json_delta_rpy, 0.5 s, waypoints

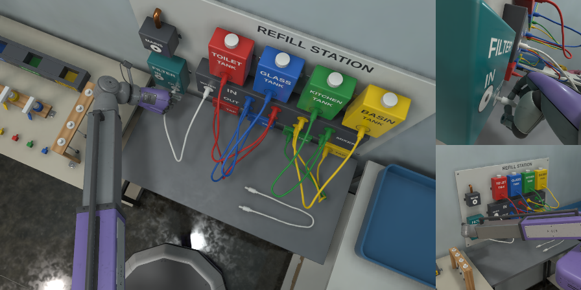R 794 83 886, 40 -31 -86, -17 -95 26, 0, tips 16 36 106, 20 57 102, 7 32 70, -8 29 65, -17 31 57. Base. Camera 377 -174 2017, 25 6 -97, 23 -97 -1

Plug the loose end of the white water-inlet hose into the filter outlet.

{"arm": {"position": {"x": 18.8, "y": -2.2, "z": 0.1}, "rotation": {"roll": -0.7, "pitch": -2.4, "yaw": -3.1}, "thumb": {"thumb_x": 5.9, "thumb_y": 25.9, "thumb_z": -21.5}, "index": {"index_x": 5.0, "index_y": -21.4, "index_z": -18.6}, "middle": {"middle_x": 0.0, "middle_y": 0.1, "middle_z": 0.0}, "ring": {"ring_x": -0.2, "ring_y": 0.2, "ring_z": -1.0}, "little": {"little_x": 0.4, "little_y": 0.0, "little_z": 0.5}}, "base": {"forward": -0.3, "left": 0.0, "turn_left": 0.0}}
